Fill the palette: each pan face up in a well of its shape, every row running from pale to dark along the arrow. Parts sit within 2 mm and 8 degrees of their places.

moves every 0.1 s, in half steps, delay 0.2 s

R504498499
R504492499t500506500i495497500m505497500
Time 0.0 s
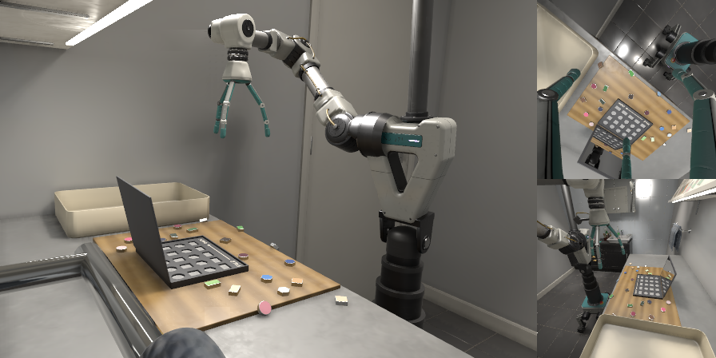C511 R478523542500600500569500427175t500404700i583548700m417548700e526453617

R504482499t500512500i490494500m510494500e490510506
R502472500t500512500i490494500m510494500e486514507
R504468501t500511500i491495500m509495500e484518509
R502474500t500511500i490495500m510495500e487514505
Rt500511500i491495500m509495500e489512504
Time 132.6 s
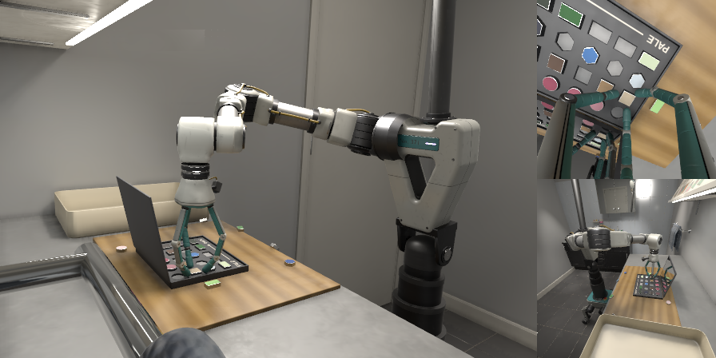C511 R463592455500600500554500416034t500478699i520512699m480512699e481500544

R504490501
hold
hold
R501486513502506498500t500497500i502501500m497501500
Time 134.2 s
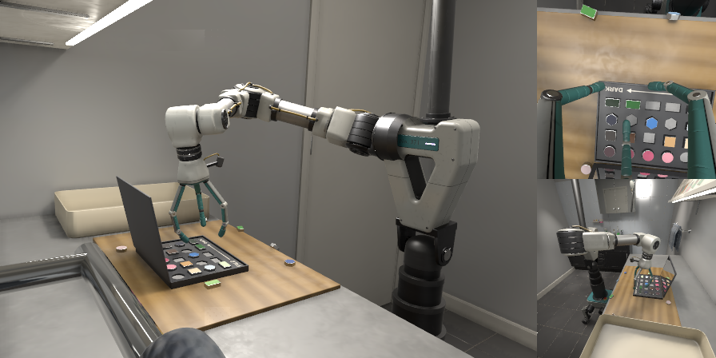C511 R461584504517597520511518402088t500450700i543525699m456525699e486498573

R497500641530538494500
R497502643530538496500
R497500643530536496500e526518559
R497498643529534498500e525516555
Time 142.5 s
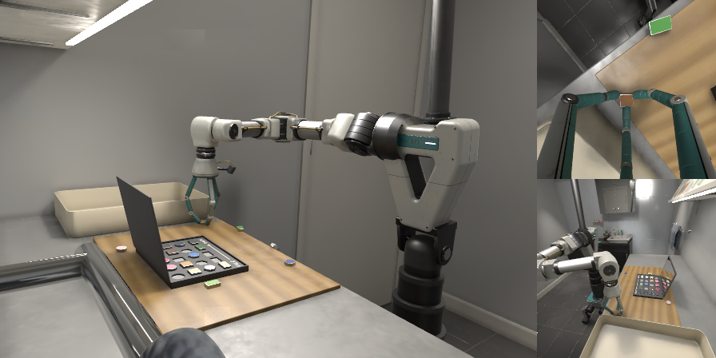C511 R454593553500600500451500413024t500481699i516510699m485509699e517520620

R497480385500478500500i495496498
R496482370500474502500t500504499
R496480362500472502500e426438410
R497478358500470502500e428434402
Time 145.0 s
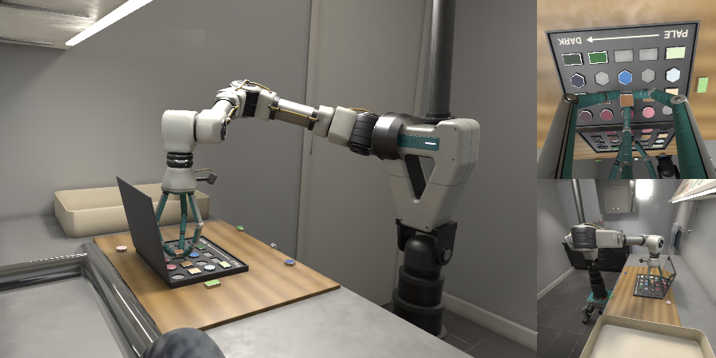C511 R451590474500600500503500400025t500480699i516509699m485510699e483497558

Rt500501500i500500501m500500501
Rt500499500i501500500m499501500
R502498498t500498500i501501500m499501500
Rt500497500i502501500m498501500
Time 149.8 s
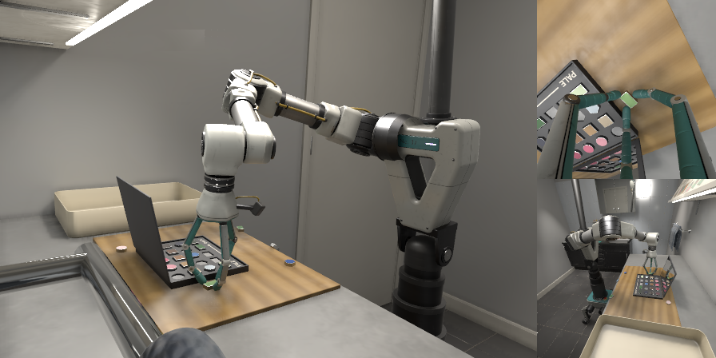C511 R475594444495599509447505415020t500485699i515508699m485509699e485492525

Ri493496498m507496498
hold
hold
R506498493496500499500m505498499
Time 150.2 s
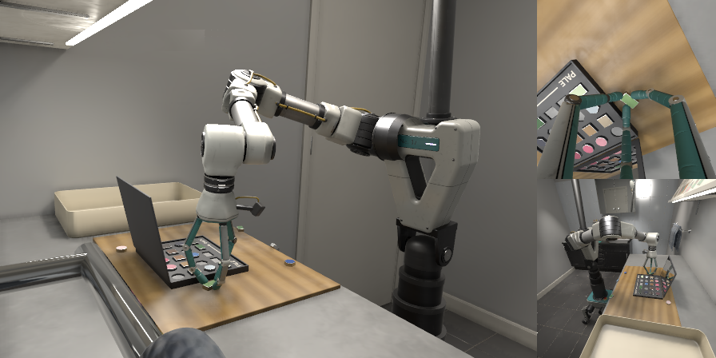C511 R475594444495599509447505415018t500486698i514507699m486508698e485492525

R509498488493500496500
R512500484491500496500
R512500484489500493500
R512500482489500493500
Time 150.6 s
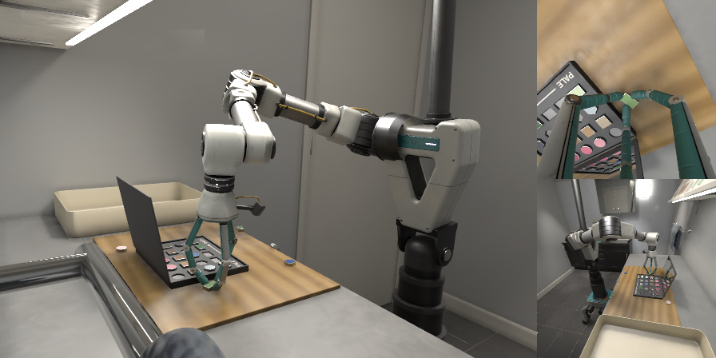C511 R476594443496600507447504415017t500486698i514507699m486507698e485493526

R510500484489500493500
R509500488
Rt500502500i495498499m504499499
R505498495t500501500i499499500m502500500
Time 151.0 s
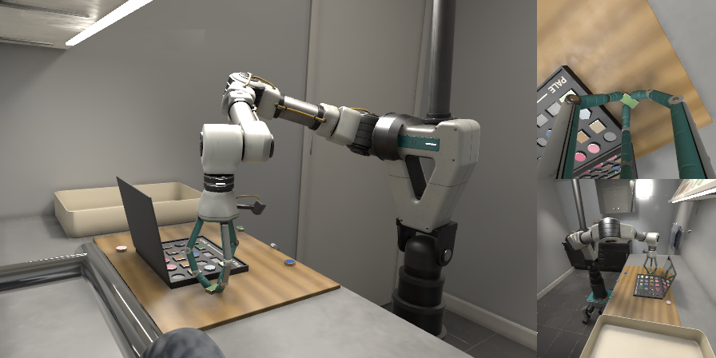C511 R477594440500600501447501415017t500486698i514507699m486507698e484494527

Rt500499500i501500500m500501500
Rt500499500i501501500m499501500
Rt500498500i502501500m498501500
Rt500497500i502502500m498502500
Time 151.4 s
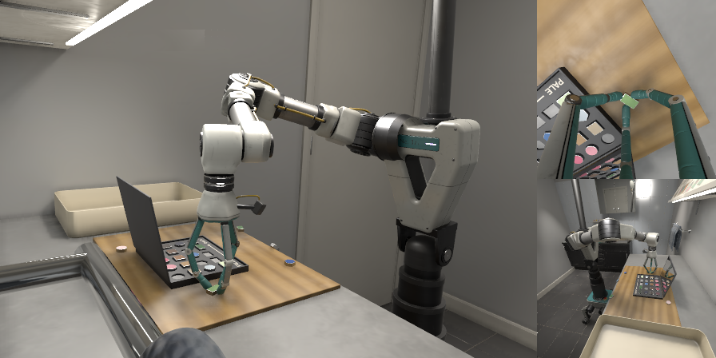C511 R478594439500600500447500415020t500485699i515508699m485508699e484495527

Rt500493500i505503500m495503500
Rt500491500i506504500m494504500
Ri505503500
Rt500496501m497502501
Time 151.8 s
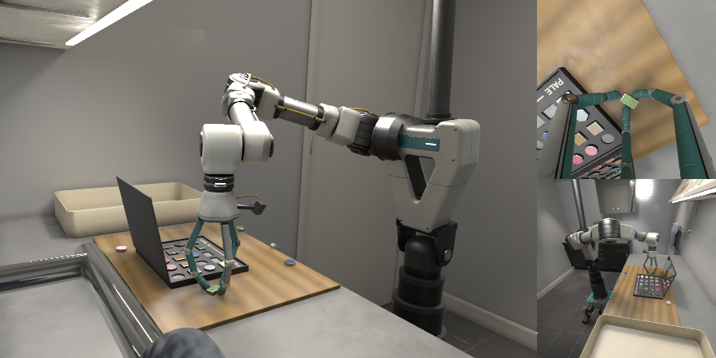C511 R478594439500600500447500415032t500478699i520511699m480511699e484495527

hold
Ri501501500
R502496500
R502490500
R502480500e501488504
R504466499e505484503
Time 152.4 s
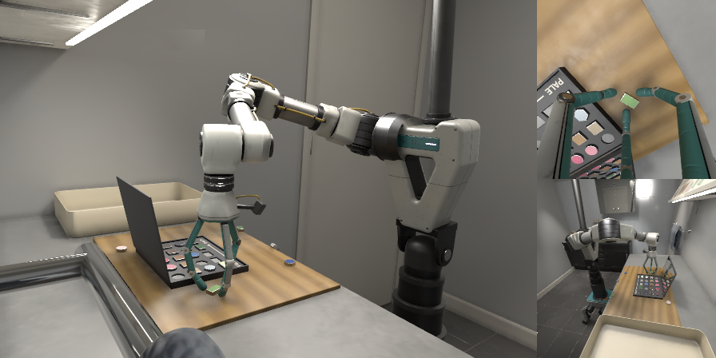C511 R478594439500600500447500415040t500473700i523513699m477513700e484495527

R504454499e507478506
R504462499
hold
hold
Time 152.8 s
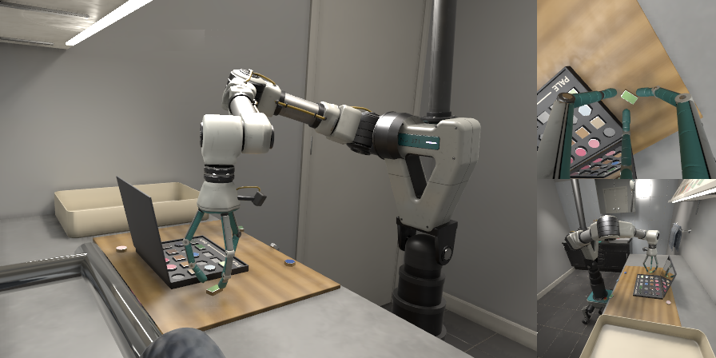C511 R478588439500600500447500415040t500473700i523513699m477513700e485491528

hold
hold
hold
R502486498t500505500i496498500m505498500
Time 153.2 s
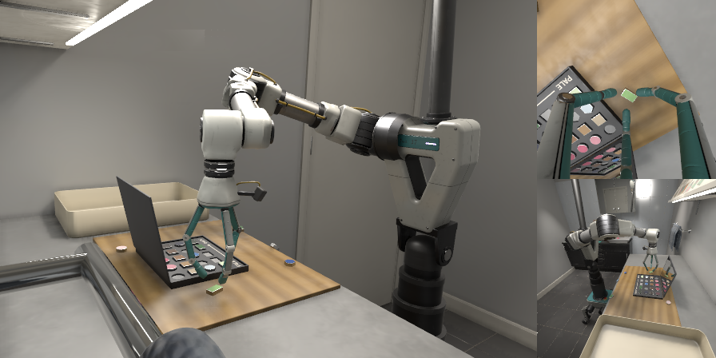C511 R478587439500600500447500415040t500473700i523513699m477513700e485491528

R502478498
R502478498498506500500t500504500i496498500
R502488498498512500500t500503499i497498499m504497499
R503504497t500501500i499499500m500499500
R503516497m499500500
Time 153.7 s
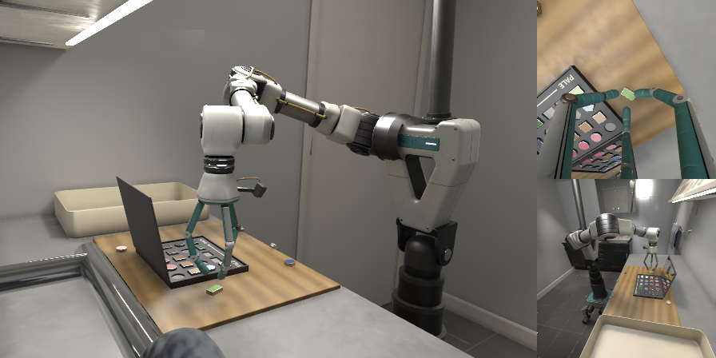C511 R478585439500600500446500416030t500479700i519511699m482511700e486490529

R502516498i500500501
hold
hold
hold
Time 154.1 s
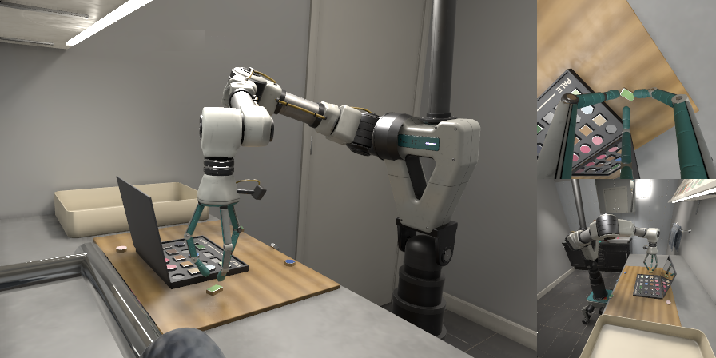C511 R478587439500600500443500418029t500479700i518510699m482510699e485491528

R504520499
R504538499502502500500
R504544499e497518487
R502534498
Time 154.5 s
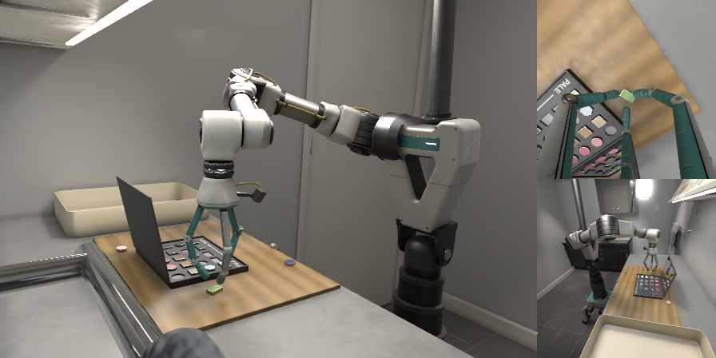C511 R478590439500600500443500418029t500479700i518510700m482510699e485492528

hold
hold
hold
Rt500503500i497499500m503499500
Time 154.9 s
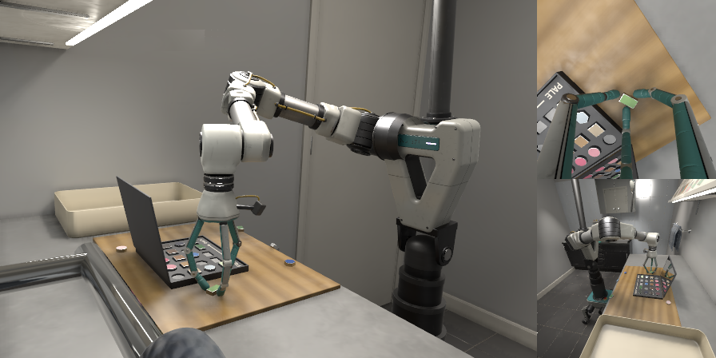C511 R478594439500600500442500419029t500479700i518510700m482510699e485494526

Rt500505500i495498500m504498500
Rt500505500m504498500
R502500500t500503499i495497499m504498499
Rt500507498i490494497m509495497
Rt500507498m509495497
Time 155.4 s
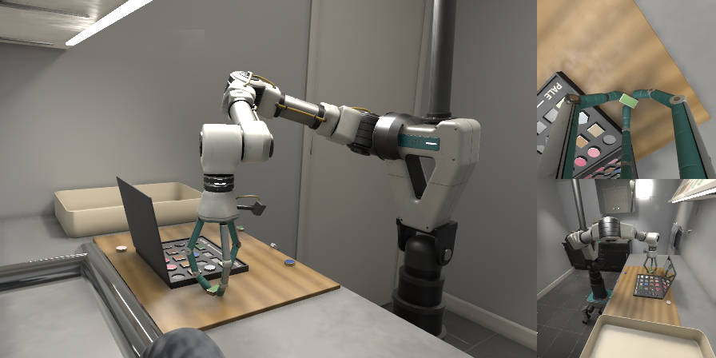C511 R478594439500600500442500418021t500484700i515509700m485508699e485494526

Ri491495497
Rt500503499i492497497m507497498
Rt500502499i493497498m506498498
Ri494498499m505498499
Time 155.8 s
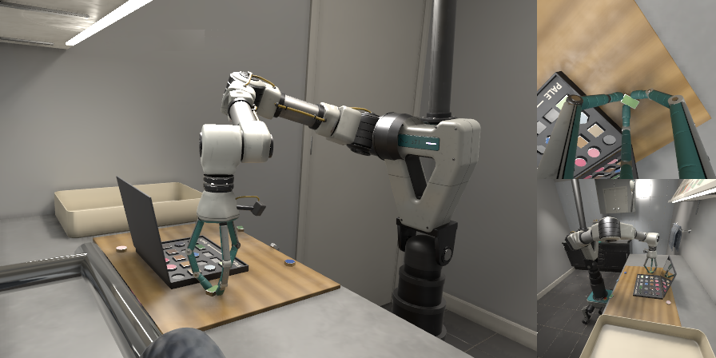C511 R478594439500600500442500419016t500487699i514507699m487507699e485494526

Rt500501500i494499499
R503490505500494500500t500503499i493498498m507497498
R501476515500486500500
R500464527500476502500t500502499i494498498m506498498
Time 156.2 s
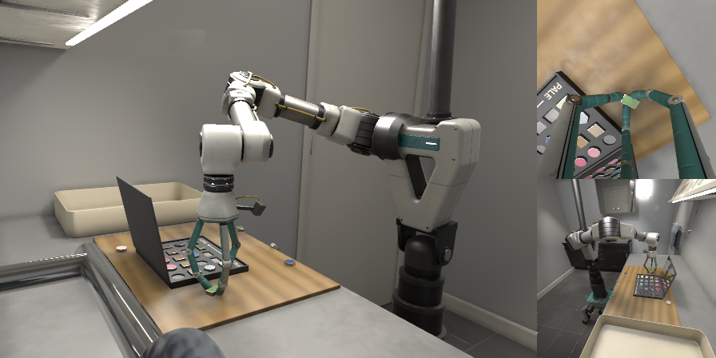C511 R478594439500600500442500418017t500487699i514507699m487507699e485494527

R499462543500466502500
R497468552500458500500
R496476554500454500500t500503500i493498498m508497498
R497482551502452500500t500503499i492498497m508497497
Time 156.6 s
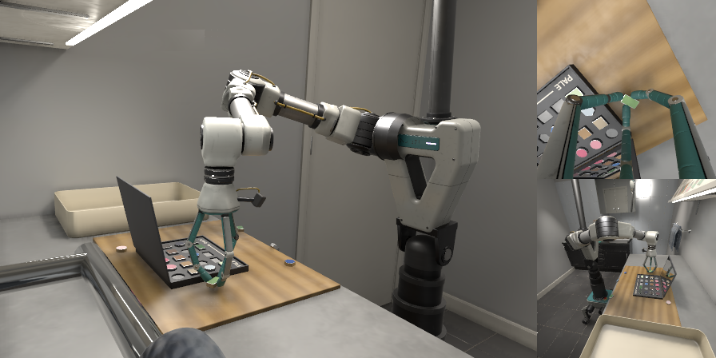C511 R477590444500600500454500411017t500487698i514508699m487507699e484492534

R497488549502452500500e498500545
R496492544502452500500t500502499i493498498m507498498
R497494542502452500500
R495494540500452500500t500503499i491498497m509497497
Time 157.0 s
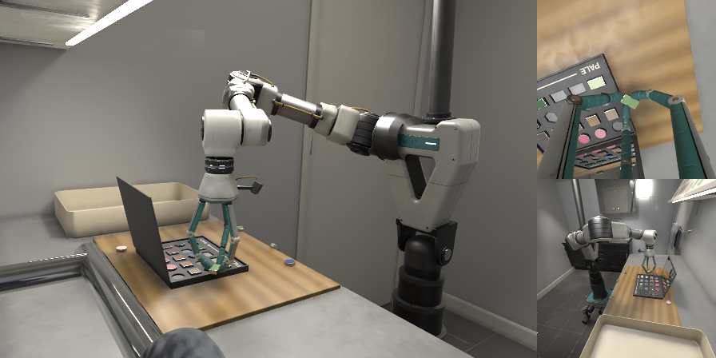C511 R476587452500600500479500402016t500487698i513508699m487507699e484492542

R497496540500452500500
R497500542500452500500i491497497
R497502542502452500500m510496497e501508543
R496500546502452500500e502510548
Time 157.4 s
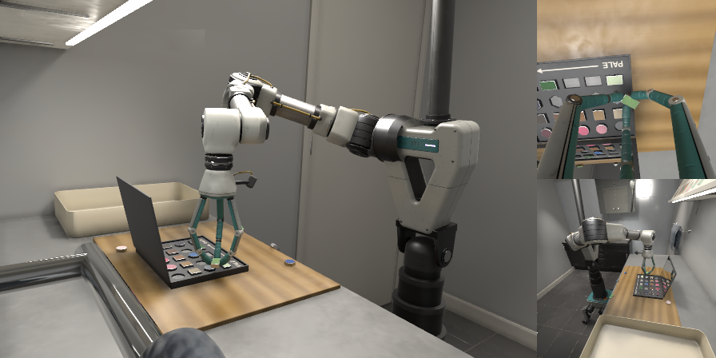C511 R475587459500600500506500400016t500488698i513508699m487507699e483493549

R495496548502452500500e504506548
R494496554500450500500m510497497e505510559
R493492558500452500500
R493498558500458500500
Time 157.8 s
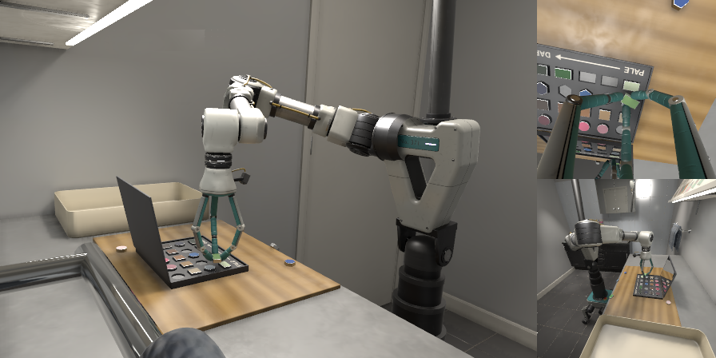C511 R474587466500600500533501406016t500487698i513508699m487507699e484494557

R495508548502468500500
R497514532502480500500
R500512516
hold
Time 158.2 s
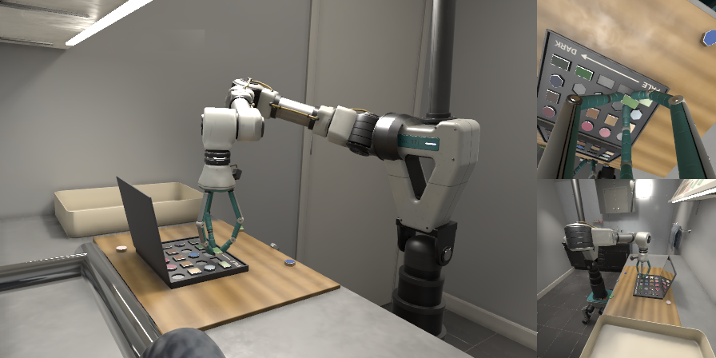C511 R472588475500600500553500415016t500487698i513508699m487507699e485496565

Rt500502500
hold
hold
R502506500500496500500i491498498m509498497
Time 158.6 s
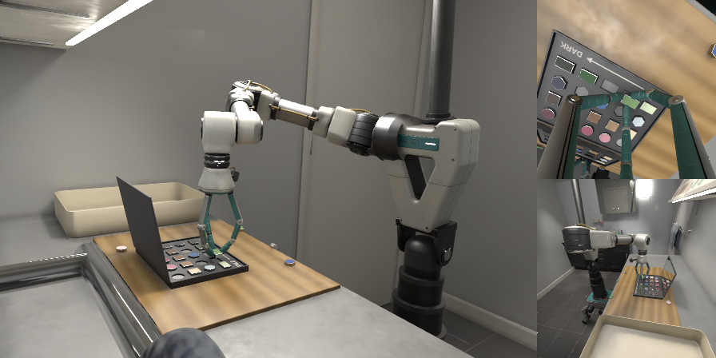C511 R472589477500600501555501417016t500487698i513508699m487507699e485497565

R500512500500494500500t500502499i492499498m508498497
R500516500t500501500i493499499
R500512500i495499499m505499499
R502508500t500500501i498499500m502500500
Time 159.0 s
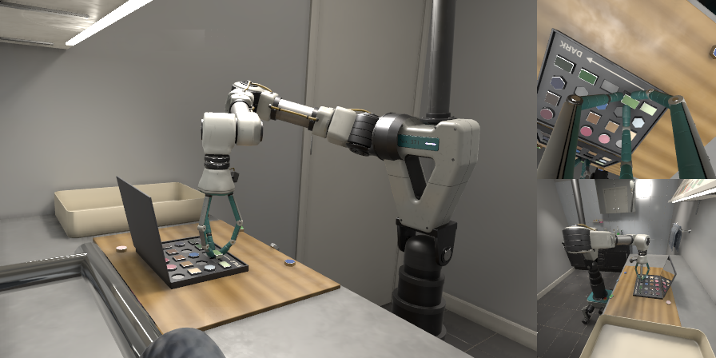C511 R472590477500600501557501418016t500487698i513508699m487507699e484498565

Rt500499500i500500499m500500501
Ri501500500m499500500
Rt500498499i502501499m499501499
Rt500497500i502501500m498501500
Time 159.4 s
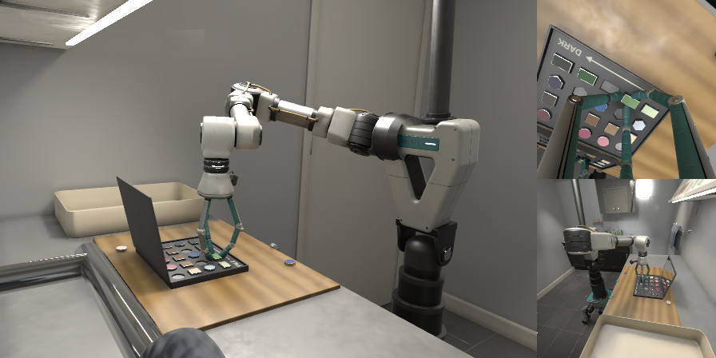C511 R472592477500600501558501418019t500486699i515508699m486508699e484498565

Rt500496500i503502500m497502500
Ri504502500m496502500
Rt500499500i504503501m496502500
Rm497502500
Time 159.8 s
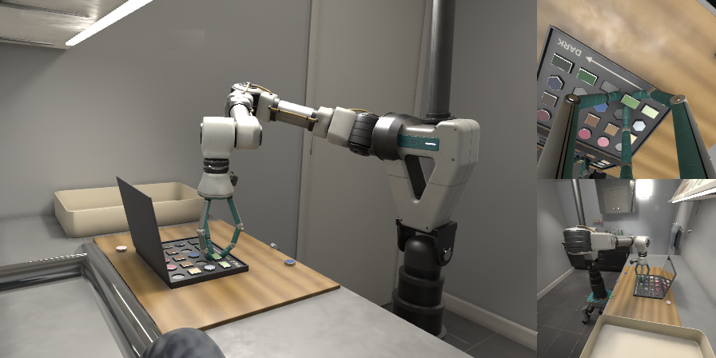C511 R472592477500600501558501418024t500482699i516509699m484509699e484498565

hold
R502496498m500500501
R502494498m502499500
R504488499
R504484499m502499500
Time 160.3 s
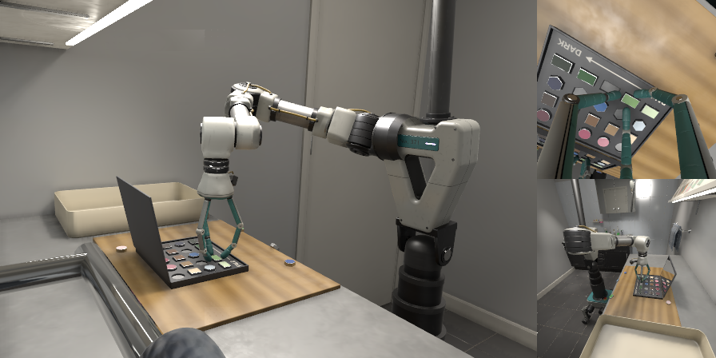C511 R472592477500600501558501418028t500482699i519511699m481510699e484498565

R504484499t500498500i499499500m501500500
hold
Rm499501501
Rt500499501
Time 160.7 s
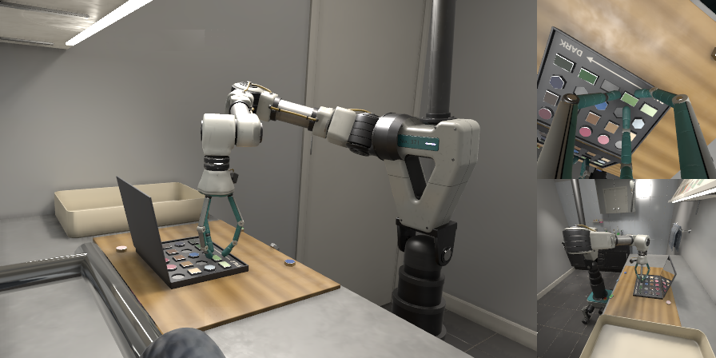C511 R472590477500600501558501418028t500480699i519511700m483510699e484498565

Rm499500500
hold
R495492503498500500500
R485482511498498500500
R464478525496498499500e508502530
R438482541495496497500e510506539
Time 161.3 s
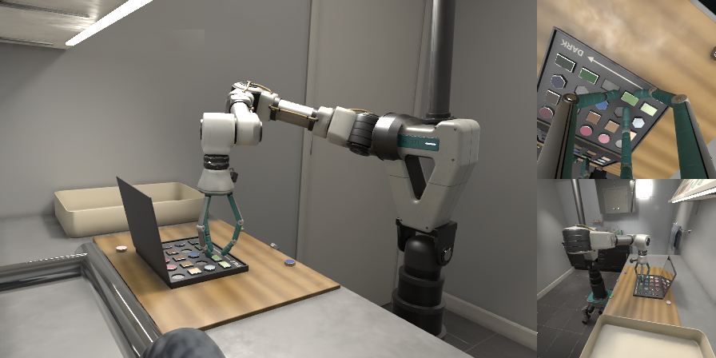C511 R471589477500600500558500418029t500479700i518511700m482510699e485498566

R414488557495496495500e510514545
R395492569493494494500e510518545
R385490575493494494500
R382488580493494494500
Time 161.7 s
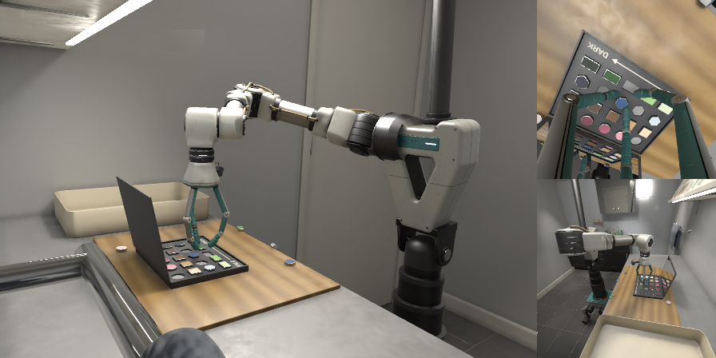C511 R459587485503600497560496420029t500479700i518511700m482510699e486499573

R379484582493492494500
R377484581491492494500e500516510
R381488574491492494500e495510495
R386492563491492496500
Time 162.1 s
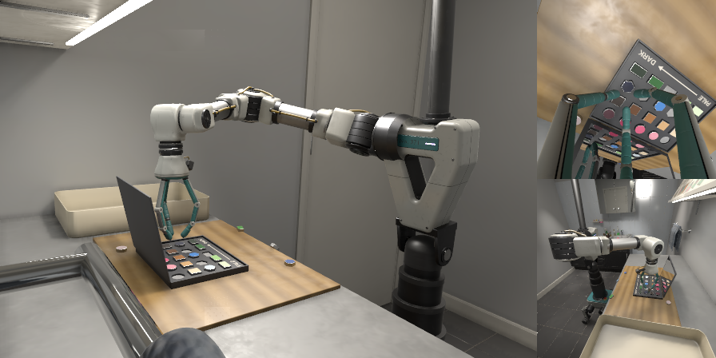C511 R439585497507599493563490423029t500479700i518511700m482510699e487502577

R394494534491492496500
R402492499491492496500
R416494465493494496500
R432496438495494497500
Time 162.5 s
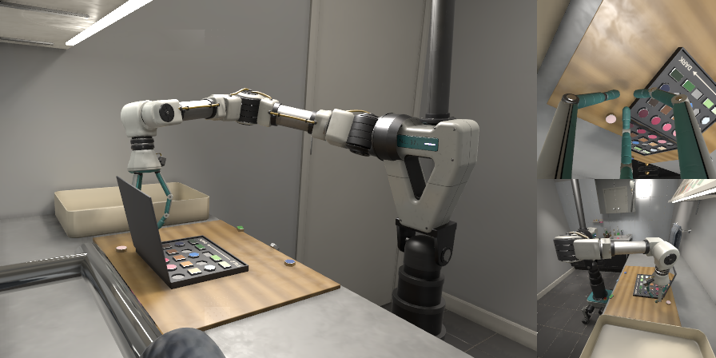C511 R421584504512598487565483426029t500479700i518511700m482510699e485504571

R452504430496496499500
R471512438496498499500e486520398
R485514456
hold
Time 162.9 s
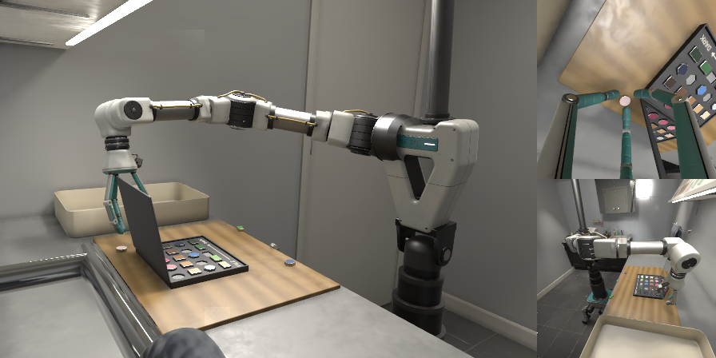C511 R411585494514598485567479429029t500479700i518511700m482510699e481507552

R500502490
hold
hold
R509518498
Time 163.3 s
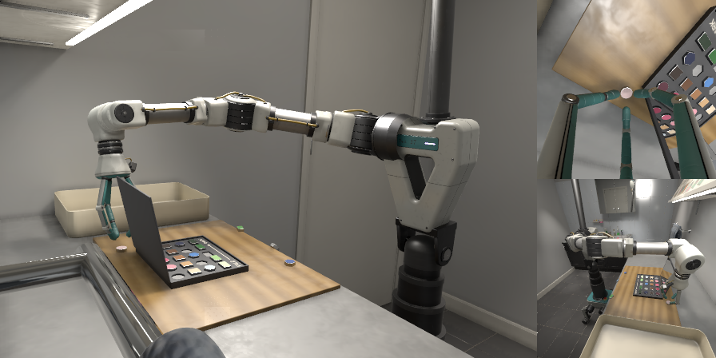C511 R410586490514598484567479429029t500479700i518511700m482510699e480507548

R511536496502500500500
R511540494
R509530496t500504500i497498500m502499500
R507516497t500506500i496497500m504498500
R506508501i496497500
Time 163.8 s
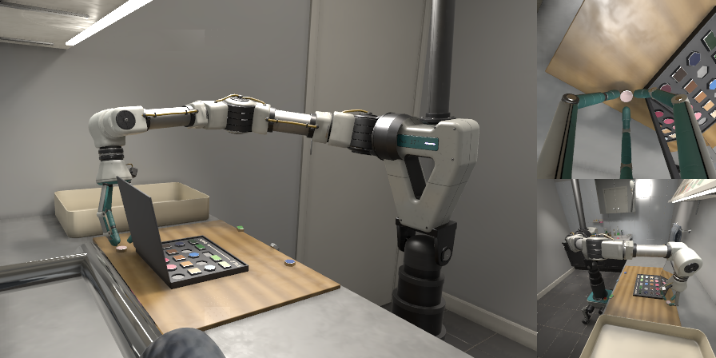C511 R411592490514598485567479429029t500480700i518511700m482510699e480510548

R504504501i497498500m504498500
Rt500504498i495497498m504498498
Rt500506498i493496498m506496498
Rt500506498i492496497m507496498
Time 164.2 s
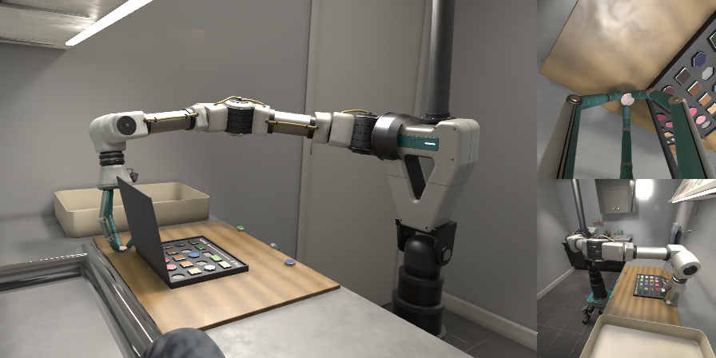C511 R411593490514598485567479429020t500485700i515508700m485509699e480510548

Ri493496498m505496499
Ri495497499
hold
hold
R505502507507500506500
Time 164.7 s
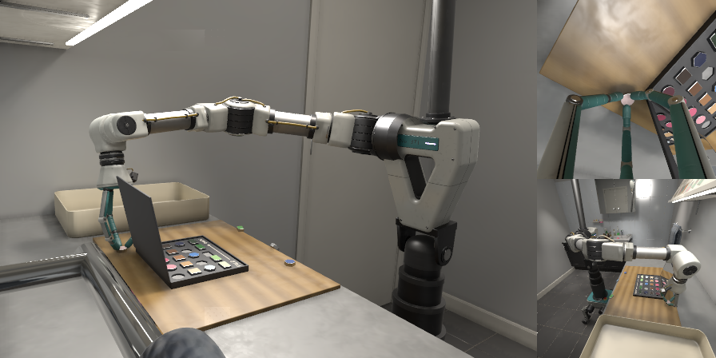C511 R411593490514598485567479429016t500487699i512507699m486508699e480510548

R503502513512500511500
R504504519517500516500e502482517
R503504525519500516500m506495498e504486519
R502506527521500517500i496495498e504486517
R502508527519500516500e502492517
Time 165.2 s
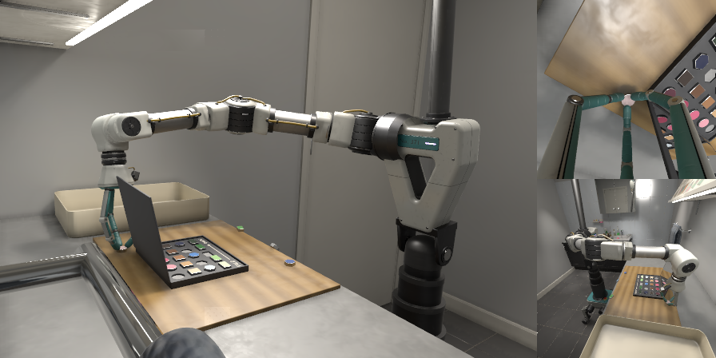C511 R411593491508599490568487428016t500490698i511508699m485510699e481508551

R502508521
R503508515509500506500
Rt500497500i499500499m504496499
Rt500490501i504503500m499499500
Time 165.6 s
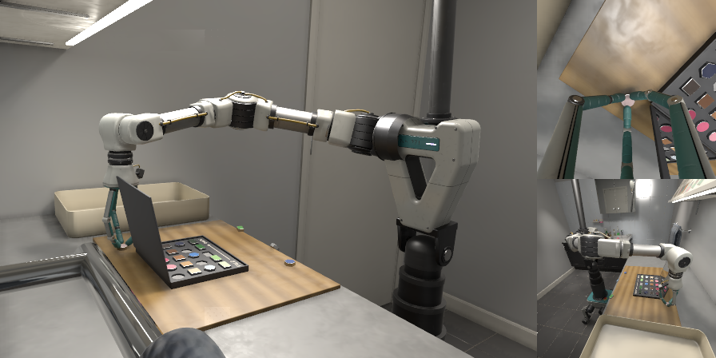C511 R410593495500600498569498428014t500491698i511506698m485511699e481506554

Rt500487502i508505501m496501501
Rt500490502i509505502m495500502
Rt500495501m495499502
R503508505m495499502
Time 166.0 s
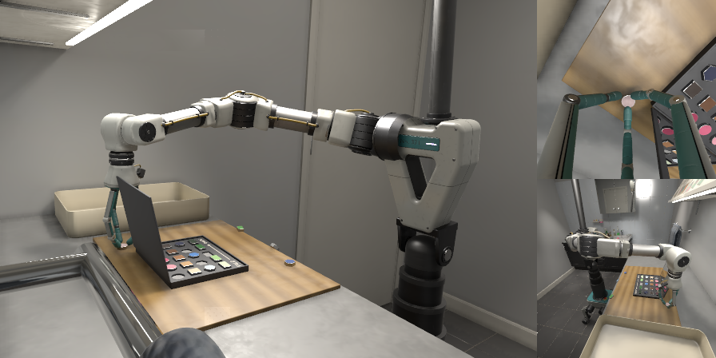C511 R410593496499600499569500427028t500480699i517510699m483513698e481506555

Rm495498502
R503506505m495498502
R503498505m497497502
R503486505m501496501
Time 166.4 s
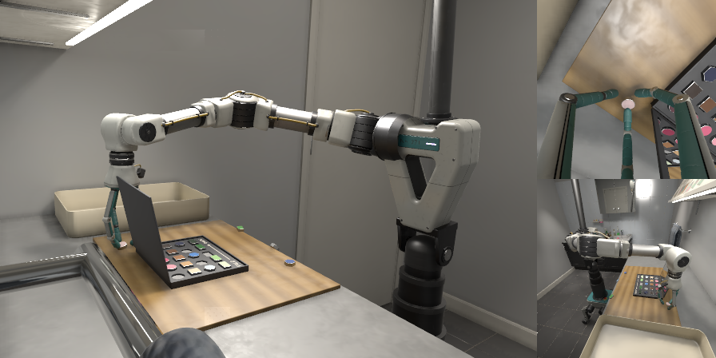C511 R410593496500600499569500428036t500477700i520512700m478514700e481506555

R503468503m504495500
R504454501m504498499
R505458497m503501499
hold
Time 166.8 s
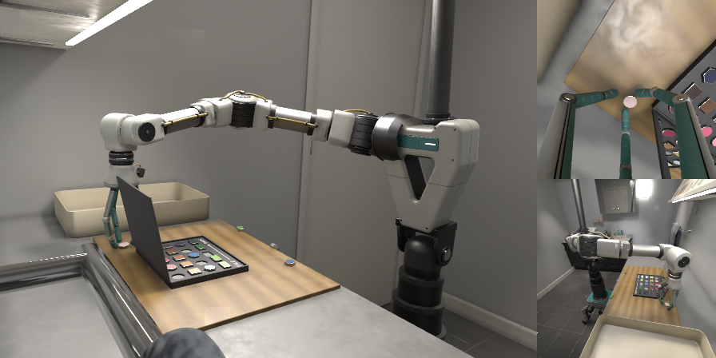C511 R409591497500600500569500427035t500477700i520512700m477510701e481504555

R504488499
hold
hold
R504486499t500501499i498499499m502499499
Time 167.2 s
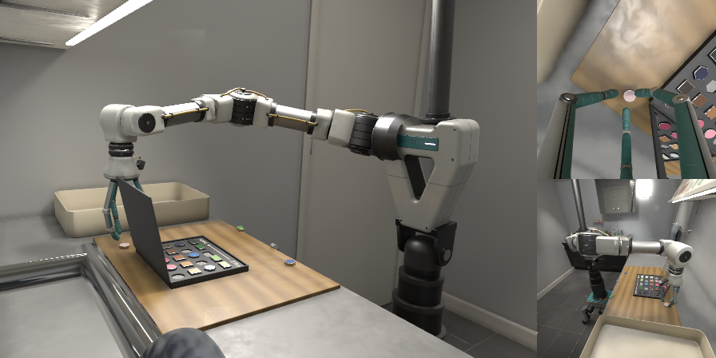C511 R410588496500600500569500427034t500477700i520512700m480511700e481503555

R505478497t500501500i499499500m501500500
R507478495t500501500
R510488494
R512504492
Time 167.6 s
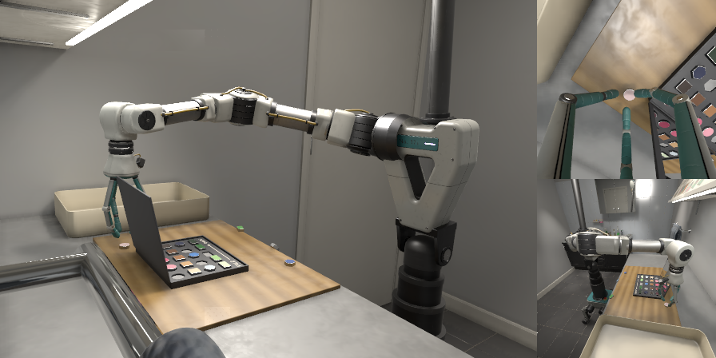C511 R410585496500600500569500427032t500478699i519511700m481511700e482502555

R511514494
R509514496e497508493
R506508499e499502494
hold
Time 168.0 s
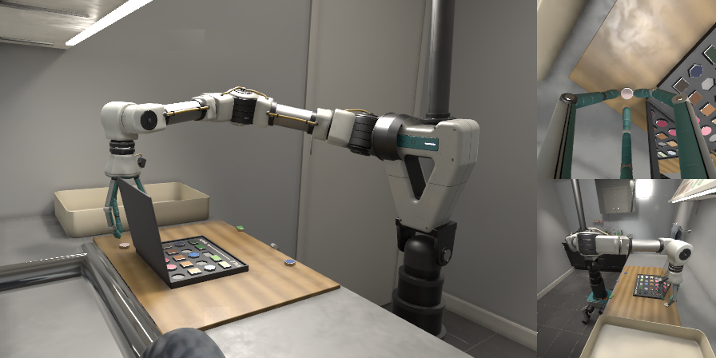C511 R411587495500600500569500427032t500478699i519511700m481511700e482503555

hold
hold
hold
R502518498500502500500
R502536498
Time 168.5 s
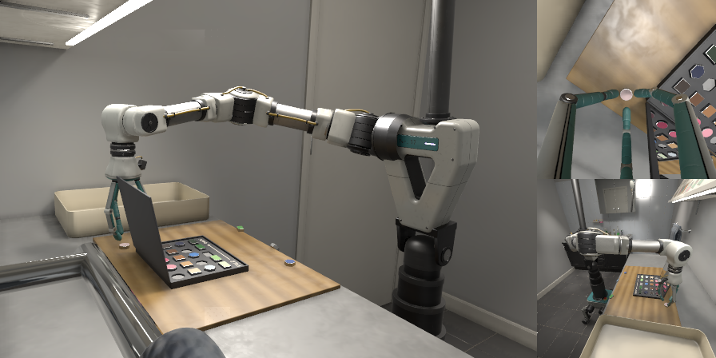C511 R411587495500600500569500427032t500478699i519511700m481511700e482502555

R502544500
R502534500
hold
hold
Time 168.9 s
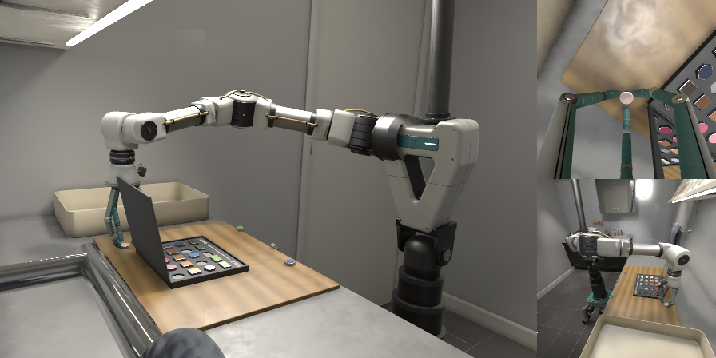C511 R411593495500600500568500427032t500478699i519511700m481511700e481505554

hold
Rt500503500i497499500m503498500
Rt500505500i495498500m505497500
Rt500505500
R504500501t500505500i495497500m506497499
